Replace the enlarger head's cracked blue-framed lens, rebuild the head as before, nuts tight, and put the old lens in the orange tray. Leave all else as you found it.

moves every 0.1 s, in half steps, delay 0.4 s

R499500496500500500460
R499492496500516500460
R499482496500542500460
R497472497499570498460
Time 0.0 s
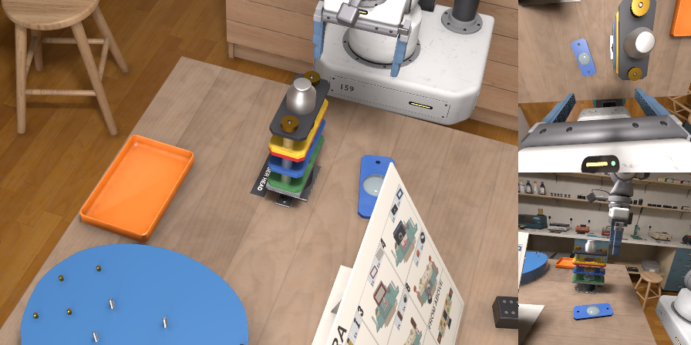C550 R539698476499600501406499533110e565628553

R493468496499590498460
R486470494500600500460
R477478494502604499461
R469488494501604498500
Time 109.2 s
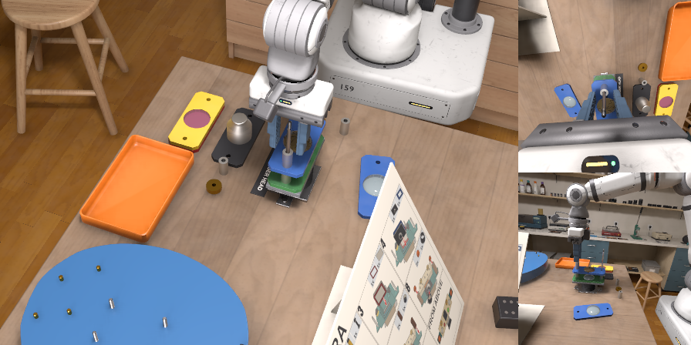C550 R513717450500600500407500537032e549638522

hold
hold
R497500497499500498474
hold
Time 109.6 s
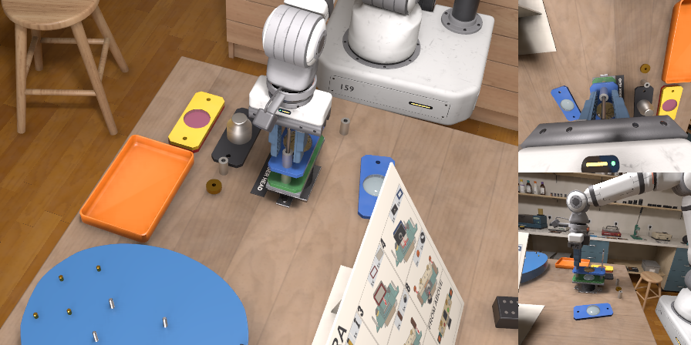C550 R513722450500600500407500537026e548639520

hold
hold
hold
hold
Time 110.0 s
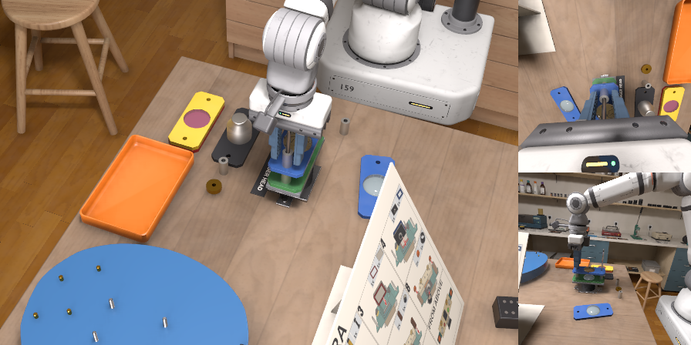C550 R513723450500600500407500537026e548639520

hold
hold
R496500495
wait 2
R496482495
R496460495
R497434497
R497412497
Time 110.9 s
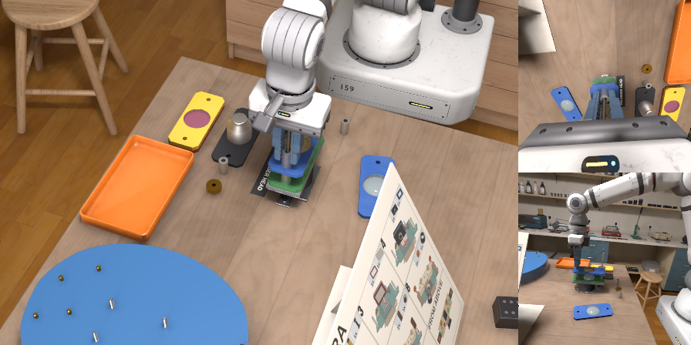C550 R513723450501600500407501537015e548639520

R496400495
R492400494
R469418492
R441444492
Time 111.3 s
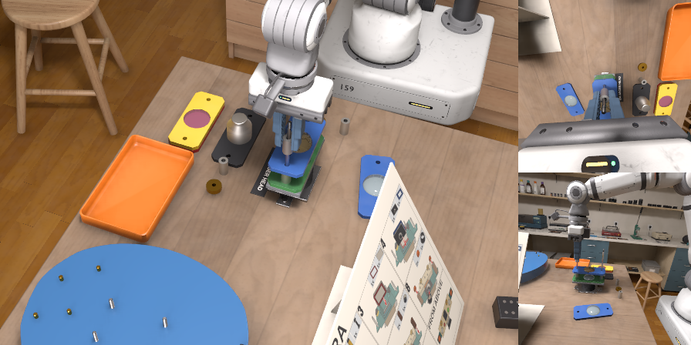C550 R513715450501600500407501537015e549638522

R426500490
R424552488
R432586488501498502500
R443598489
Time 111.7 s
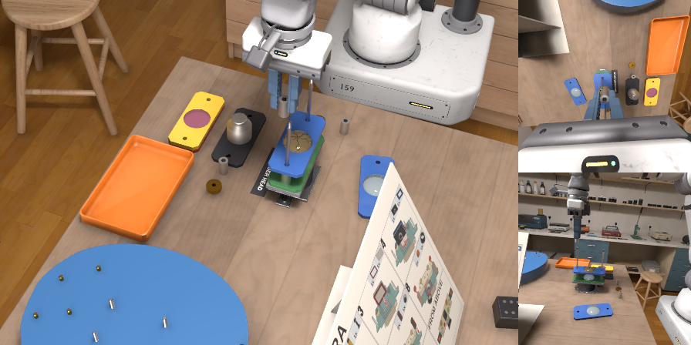C550 R509693450500600499407501537015e549637523

R447602490
R447602490
R448602492
R450602491
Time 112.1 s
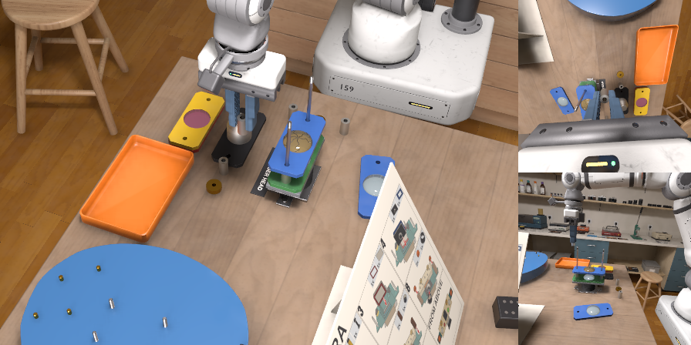C550 R495705448500600500407500536015e541642518

R462600492
R476594494
R488568495
R495540495
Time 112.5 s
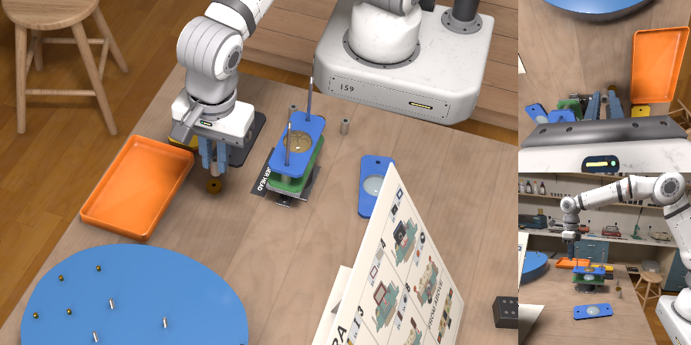C550 R486725447500600500407500536015e534648512

R497524497
R496516495
hold
hold
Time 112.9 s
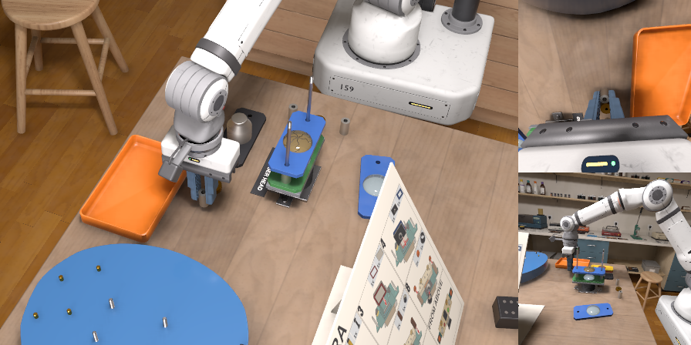C550 R480745447500600500407500536015e528654507

hold
R496502495500500500517
hold
hold
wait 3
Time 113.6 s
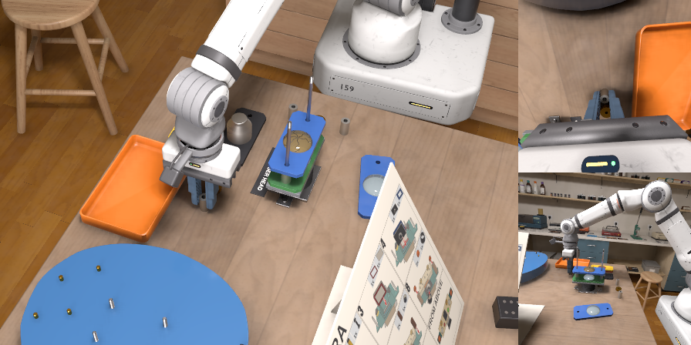C550 R480747447500600500407500536015e528655507

hold
hold
R496498495
R496480495
R496458495500500500540
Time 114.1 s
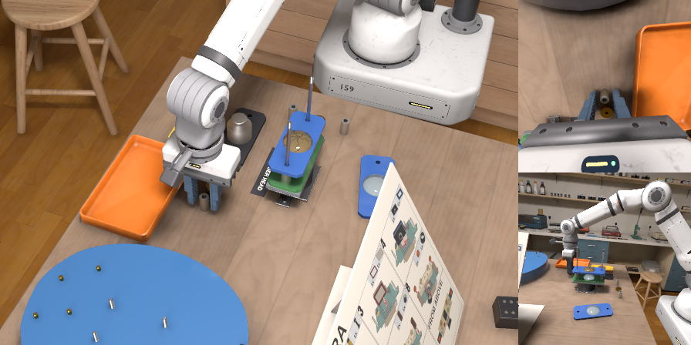C550 R480747447500600500407500536032e528655507

R497432497
R499414498
R511406501
R525408507501500498500
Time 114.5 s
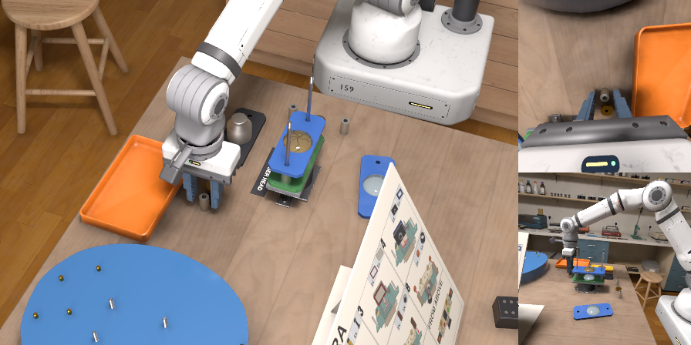C550 R480744447500600500407500536032e528654507

R539412512
R546416516
R551418519
R554420520
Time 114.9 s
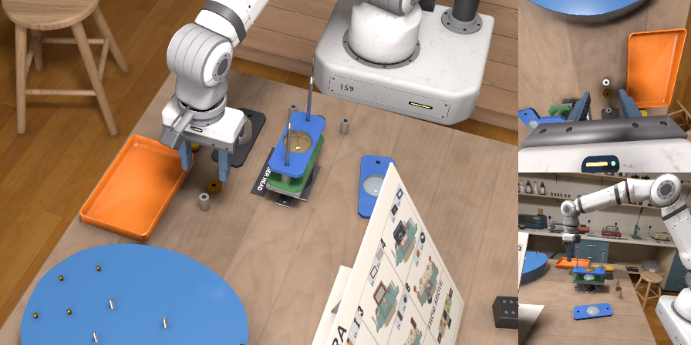C550 R482728448500600499407500536052e532650511

R556424521
R561432524
R572454527
R579480529
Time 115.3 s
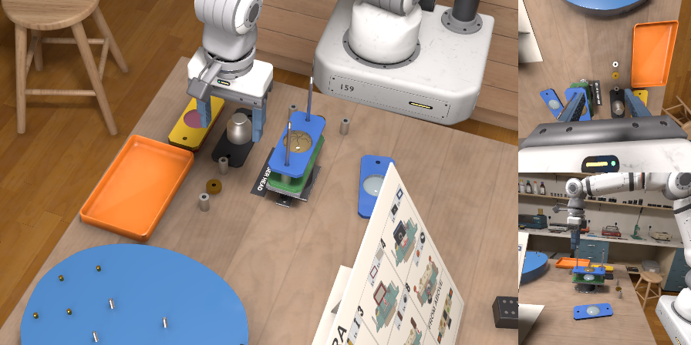C550 R493707453500600500407500536072e539642519

R570514526
R553546518
R527574507
R506588500
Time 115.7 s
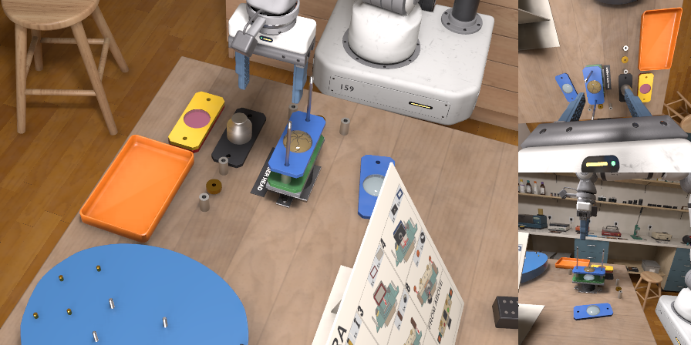C550 R508695459500600500407500536072e549635529

R497592497
R496584495
R496564495
R497542497
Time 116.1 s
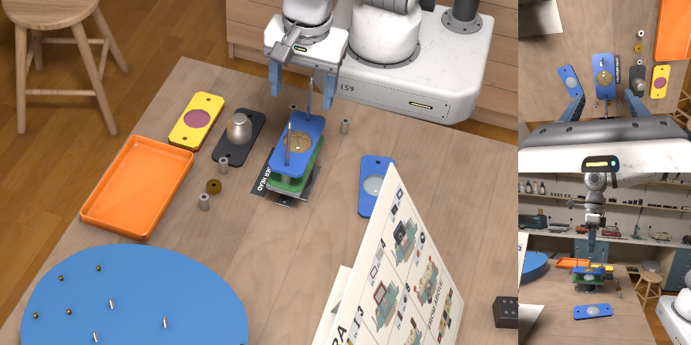C550 R518707463500600500407500536072e555632535

R497520497
hold
hold
hold
